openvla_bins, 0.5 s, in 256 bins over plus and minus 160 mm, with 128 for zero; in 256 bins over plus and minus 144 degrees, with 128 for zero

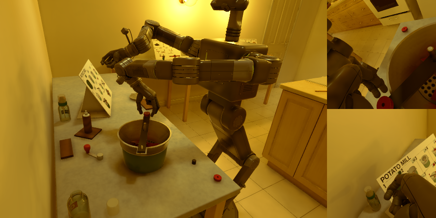R -299 -212 1001, -60 77 -20, -66 -35 66, 27, tips 16 17 106, 16 76 107, 6 44 74, -10 40 66, -22 39 60. L -77 16 921, -5 90 43, -98 -13 17, 38, tips 15 -20 124, 24 -74 126, 6 -73 125, -10 -40 66, -22 -39 59. Base. Camera 584, 5 -90 -43

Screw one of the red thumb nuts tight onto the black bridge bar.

128 128 128 128 128 128 73 128 128 128 128 128 128 128 128 128 128 128 128 128 128 128 128 128 128 131 79 105 100 128 128 128 128 129 128 128 128 128 128 128 128 128 128 128 128 128 128
